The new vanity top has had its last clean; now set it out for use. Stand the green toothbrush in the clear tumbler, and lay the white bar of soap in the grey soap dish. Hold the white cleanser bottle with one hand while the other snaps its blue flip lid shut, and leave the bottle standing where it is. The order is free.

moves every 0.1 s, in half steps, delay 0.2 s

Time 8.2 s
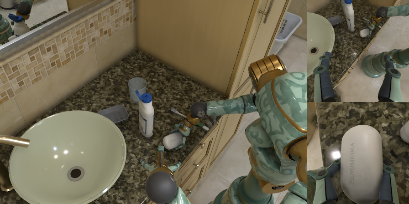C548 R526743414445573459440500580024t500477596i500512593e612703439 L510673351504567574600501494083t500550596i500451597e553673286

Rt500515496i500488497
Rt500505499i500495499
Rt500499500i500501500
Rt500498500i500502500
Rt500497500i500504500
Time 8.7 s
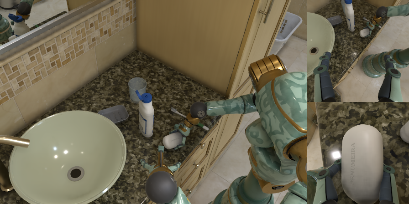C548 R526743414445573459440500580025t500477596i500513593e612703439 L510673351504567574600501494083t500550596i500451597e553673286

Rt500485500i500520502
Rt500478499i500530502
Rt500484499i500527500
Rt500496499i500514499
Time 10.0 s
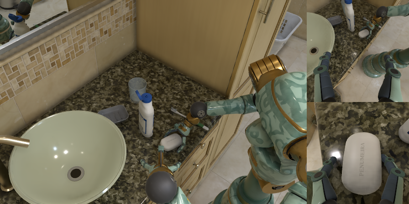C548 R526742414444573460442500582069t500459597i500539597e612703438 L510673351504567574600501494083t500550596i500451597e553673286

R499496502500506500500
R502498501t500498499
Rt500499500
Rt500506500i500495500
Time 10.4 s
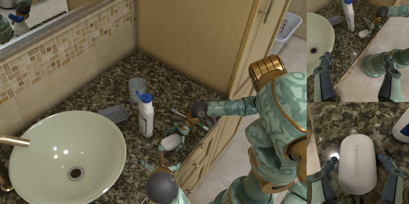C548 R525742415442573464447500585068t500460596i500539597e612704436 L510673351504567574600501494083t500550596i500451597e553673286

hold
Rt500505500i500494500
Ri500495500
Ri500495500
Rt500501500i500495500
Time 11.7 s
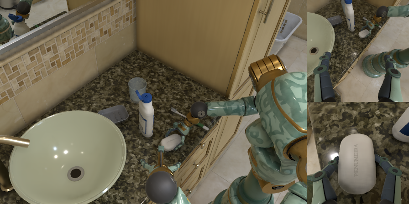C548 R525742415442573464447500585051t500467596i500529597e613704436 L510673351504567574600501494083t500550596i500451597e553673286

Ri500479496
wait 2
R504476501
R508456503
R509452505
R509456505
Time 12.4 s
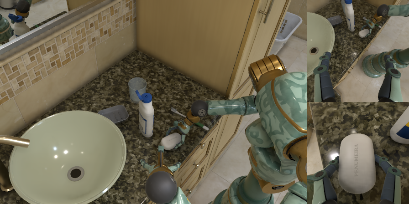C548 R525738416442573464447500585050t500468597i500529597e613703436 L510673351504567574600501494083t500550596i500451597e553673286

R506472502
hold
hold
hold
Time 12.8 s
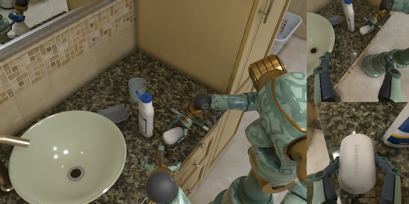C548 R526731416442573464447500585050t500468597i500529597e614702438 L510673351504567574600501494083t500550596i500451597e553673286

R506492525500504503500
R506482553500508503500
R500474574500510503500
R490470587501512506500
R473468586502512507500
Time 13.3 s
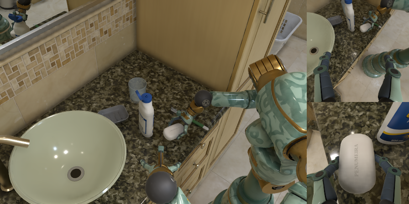C548 R527730422440572466450500587050t500468597i500529597e616700441 L510673351504567574600501494083t500550596i500451597e553673286

R457470581502510504500
R437472573502508504500
R425476563502508504500
R418486550
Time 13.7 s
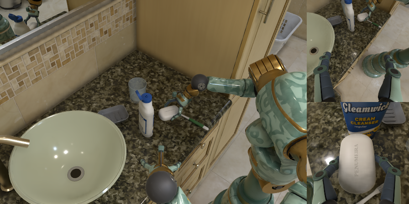C548 R521723441435571472457497590050t500468597i500529597e612697449 L510673351504567574600501494083t500550596i500451597e553673286

R412494537500504500500 L504498498
R407502524501502498500
R404512511500500497500
R407520495498498496500
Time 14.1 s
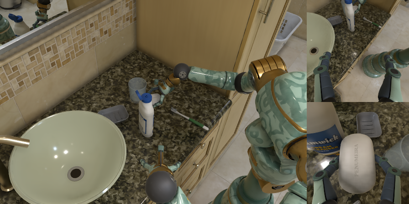C548 R502720453433570475461496592050t500468597i500529597e593696455 L510673352504567574600501494083t500550596i500451597e553673286

R414526486498496493500
R433524485
R454516487498498496500
R478506493
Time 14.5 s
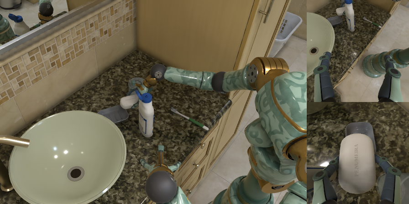C548 R481725453436572473460499592050t500468597i500529597e571695453 L510673352504567574600501494083t500550596i500451597e553673286

R495500496
hold
hold
hold
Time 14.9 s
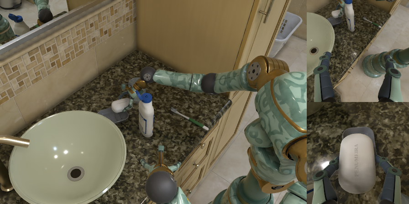C548 R474728451438573472459500591050t500468597i500529597e563694450 L510673352504567574600501494083t500550596i500451597e553673286

hold
hold
R504498498
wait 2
R483504489500498500500
R464512481
R461520479
R468524482500498500500
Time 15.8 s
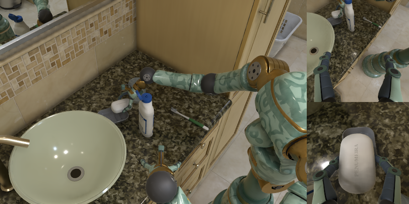C548 R472729451438573471459500591050t500468597i500529597e561693449 L510673352504567574600501494083t500550596i500451597e553673286

R481524488
R493524492
R501526496
R503526500
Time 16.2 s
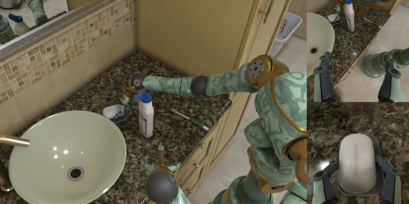C548 R465734447438573471458500591050t500468597i500529597e552691443 L510673351504567574600501494083t500550596i500451597e553673286

R503516500
hold
hold
hold
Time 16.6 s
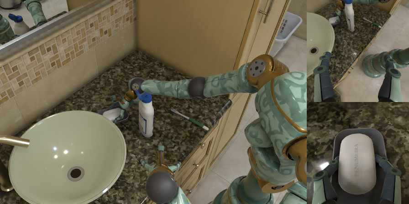C548 R464740447438573471458500591050t500468597i500529597e549690440 L510673351504567574600501494083t500550596i500451597e553673286

R504500498t500507500i500489499
Rt500501500i500500501
Rt500498500i500502500
Rt500495500i500503500
Rt500494500i500505500
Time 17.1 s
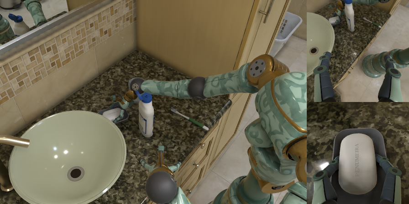C548 R464740447438573471458500591052t500468597i500531597e549690440 L510673351504567574600501494083t500550596i500451597e553673286

Rt500493500i500505500
Rt500493499
Rt500493499i500506499
Rt500492499i500507499
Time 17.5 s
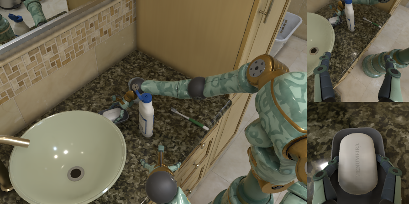C548 R464740447438573471458500591055t500466597i500532597e549690440 L510673351504567574600501494083t500550596i500451597e553673286

Rt500492498i500508498
Rt500491498i500509498
Ri500510498
Rt500490498i500511498
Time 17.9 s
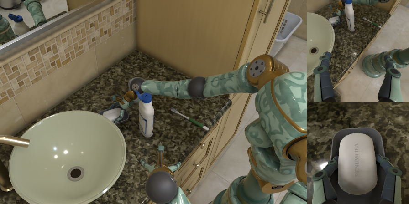C548 R464740447438573471458500591055t500465597i500532597e549690440 L510673351504567574600501494083t500550596i500451597e553673286

Rt500489498i500512498
Ri500513498
Rt500488498i500514498
Rt500487497
Rt500486497i500515497
Ri500516497
Rt500485497i500517496
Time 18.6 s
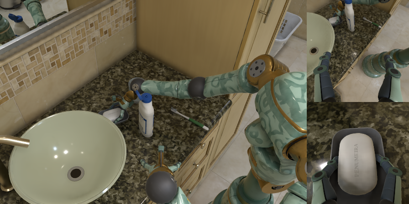C548 R464740447438573471458500591056t500465596i500532597e549690440 L510673351504567574600501494083t500550596i500451597e553673286

hold
Ri500518496
Ri500519496
Ri500520495
Ri500521495
Rt500484496i500521494
Ri500522494
Ri500522493
Ri500523493
R506484499t500482496i500525492 L503506510502498501500t500495500i500505500
R510460503i500526492 L501520531506494502500
R516442505i500525492 L502534552509488502500t500495500i500505500
R519432505500498500500t500501500i500501499 L502544568512484501500t500496500i500504500
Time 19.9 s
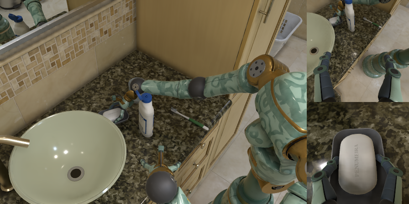C548 R465739447438573471457500591060t500464596i500535597e550691441 L510674352503567574600501495083t500548597i500452597e553674286

R521424499498490499500t500523503i500480505 L503550577515482504500t500496500i500504500
R524416489497480498500i500477506 L505554578515482504500t500496501i500508501
R526410480495474493500t500514501i500480503 L506556576516482502500t500481501i500530499
R524404470495468491500t500502500i500485501 L506556576516482502500t500496501i500508501
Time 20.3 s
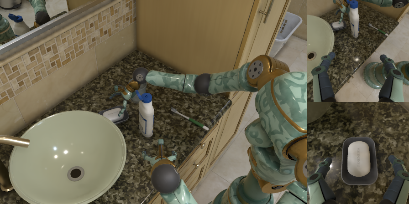C548 R468725448440573469455501589082t500457595i500549593e556691447 L509683367493560580600503506072t500542597i500458597e554682292

R519402459495466491500t500497500i500487500 L505556578516482502500t500504499i500493499
R516406454494466488500t500498500i500487500 L505556578516482502500
R516412451496466486500t500504500i500488500 L503554577513482503500
R517420450497466485500t500509500i500488500 L502550578513482503500t500502499
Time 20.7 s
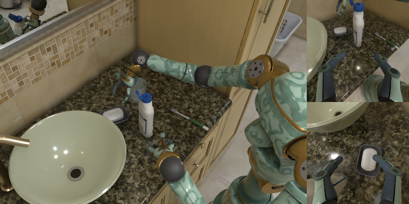C548 R473704441453575453436507576047t500469597i500527596e554685452 L510696385481550585598503520053t500535598i500471598e558693302

R523436452497466485500t500510500i500495500 L501548580514480501500
R529454454498468486500t500511500i500495500 L496544579513480503500
R531472461500472487500t500512500e486478499 L495534570510482503500
R531486471499478489500t500503499i500493498e495480509 L496524553509484502500
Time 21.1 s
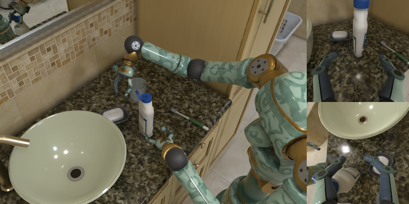C548 R477687431476578442419518557028t500476597i500515597e546677451 L509708403468540586594501534069t500540596i500460597e562701317

R524496483498486493500t500504500i500499500e499488507 L500514533506490502500
R512498491t500504499i500495499 L500506513
Rt500510497i500490496
Rt500501500i500499500
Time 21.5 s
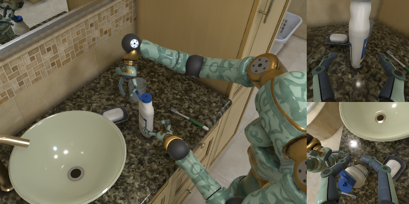C548 R483684425493578438413525542015t500484596i500510596e545674452 L508714415458534584590500545069t500541596i500460597e567704330

Rt500499501i500505502
Ri500507503
hold
L504496495
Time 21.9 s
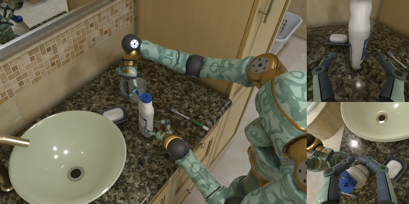C548 R483684424493578438413525542008t500489596i500507595e545674452 L508714416458534584589500545069t500541596i500460597e566704331

hold
hold
L504498498
hold
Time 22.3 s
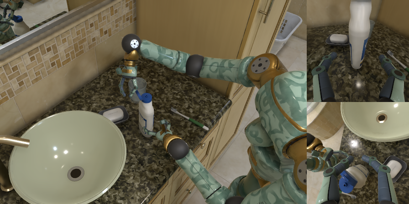C548 R483684424493578438413525542012t500488596i500511597e545674452 L508714415458534584589500545069t500541596i500460597e567704331

L502498501t500496500i500503500
L492500519500502500500t500492501i500507501e489494524
L483504540t500497500i500503500
L478506547500502500500t500497500i500504500
L480506545t500502499i500499499
L482508542t500498500i500505500
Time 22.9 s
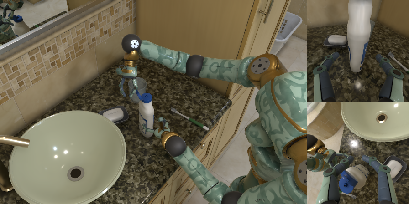C548 R483684424493578438413525542012t500488596i500511597e545674452 L506715420459534584590500544059t500535597i500465598e564703336

L484506536t500502500i500498500
L492502519t500501500i500498500
hold
L504498498
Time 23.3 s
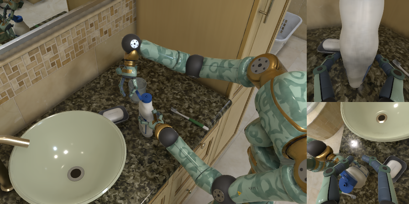C548 R483684424493578438413525542012t500488596i500511597e545674452 L501717430459534585590500543057t500535596i500467597e559697345

Lt500494500i500504500
hold
hold
Li500504500
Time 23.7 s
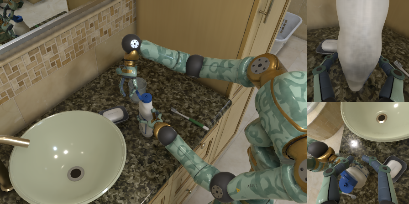C548 R483684424493578438413525542012t500488596i500511597e545674452 L500717431459534585590500543057t500534596i500466597e558696345

Li500504500
Lt500499500i500504500
Lt500498500i500504500
Lt500497500i500504500
Li500505500
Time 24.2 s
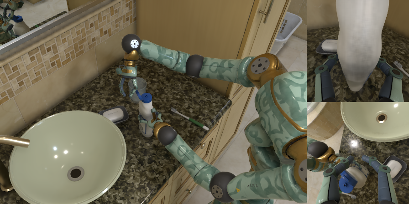C548 R483684424493578438413525542012t500488596i500511597e545674452 L500717431459534585590500543047t500530596i500472597e558696345

Lt500497500
Lt500495500i500499500
Lt500499500i500501500
Lt500496500i500508499
Lt500492499i500516497
Lt500488498i500520495
hold
Lt500487497i500519495
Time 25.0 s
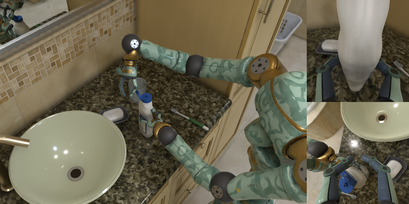C548 R483684424493578438413525542012t500488596i500511597e545674452 L500717431459534585590500543041t500526597i500475597e558696345

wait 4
L505496497
hold
L504496498
hold
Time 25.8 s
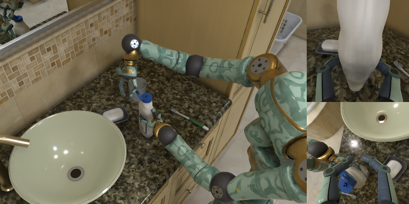C548 R483684424493578438413525542012t500488596i500511597e545674452 L500717431459534585590500543040t500526596i500475597e558696345

hold
R513516503e511500511
R524532509e527504524
R537520514e533504529
R543500516
R545488518
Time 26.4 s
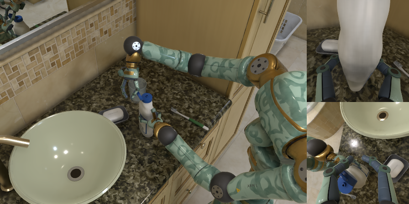C548 R485687426493578438413525542012t500488596i500511597e548675455 L500717431459534585590500543040t500526596i500475597e558696345

R545486518
R544492519
R540500517
R533506510
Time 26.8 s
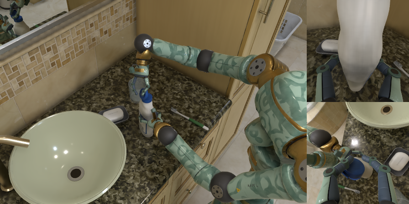C548 R494686430493578438413525542012t500488596i500511597e557675462 L500717431459534585590500543040t500526596i500475597e558696345

R524512509
R515516504
R507514501
R504516498
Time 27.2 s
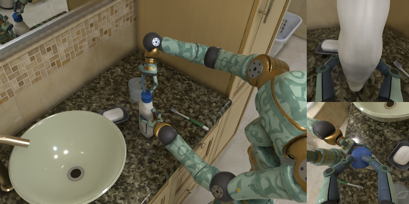C548 R501688433493578438413525542012t500488596i500511597e564675466 L500717431459534585590500543040t500526596i500475597e558696345

R502518497i500504502
R504516495i500508504 Li500517496
R505510497i500511505
R504492501i500514507
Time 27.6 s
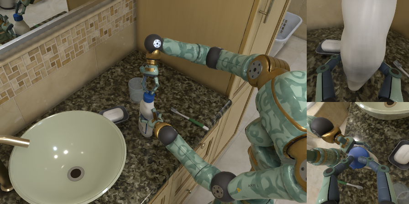C548 R501690434492578438412524542005t500488596i500504593e565675466 L501717431459534585590501543040t500527596i500476596e558696345

R502472504i500516507
R501454506i500513504
R504444508i500502500
R504448508i500496498e484470508
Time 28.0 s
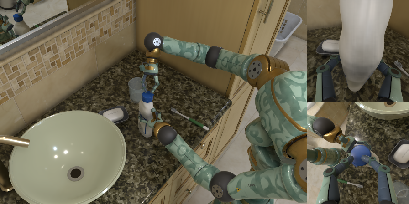C548 R501688435493578438413525542015t500488596i500514598e564674466 L500717431459534585590501543040t500526596i500475597e558696346

R502458507i500494498e491468511
R503476502e495480506
hold
R502496497
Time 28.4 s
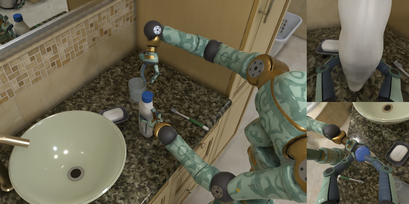C548 R501677437493578438413525542015t500488596i500514597e562668468 L500717431459534585590500543040t500526596i500475597e558696345

Ri500499500
hold
E500498
E503482
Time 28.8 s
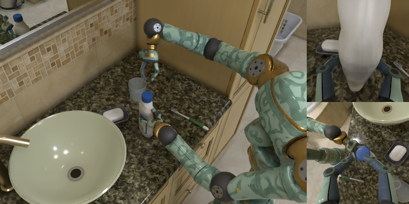C548 R501676437493578438413525542013t500488596i500512597e562667469 L500717431459534585590500543040t500526596i500475597e558696345

E507458
E510438
E510438
E507458
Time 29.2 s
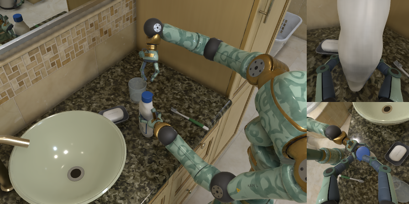C548 R501676437493578438413525542013t500488596i500512597e562667469 L500717431459534585590500543040t500526596i500475597e558696345

hold
hold
hold
hold
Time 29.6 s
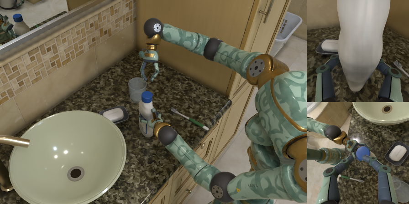C548 R501676437493578438413525542013t500488596i500512597e562667469 L500717431459534585590500543040t500526596i500475597e558696345

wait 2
Lt500491499i500513498
Lt500497500i500504500
Lt500501500i500499500
Lt500503500i500497500
Lt500505500i500495500
Lt500510500i500489500
Lt500508500i500492500
hold
